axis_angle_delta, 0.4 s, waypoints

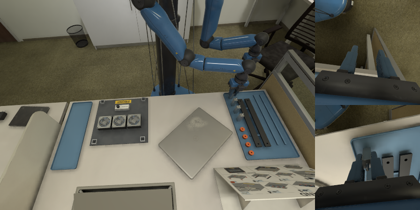R 454 174 804, 0 0 -100, 40 92 0, 19. L 334 383 823, 2 1 -100, 39 92 2, 44. Base. Camera 820 -478 1598, -53 20 -83, 43 90 -6

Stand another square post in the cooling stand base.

right position: 0.0 -3.5 2.8; rotation: -0.11 -0.10 0.99 1.4; gripper: 0.0
left position: 3.5 -4.7 0.9; rotation: 0.32 -0.95 0.01 1.9
base: 0.0 0.0 0.0
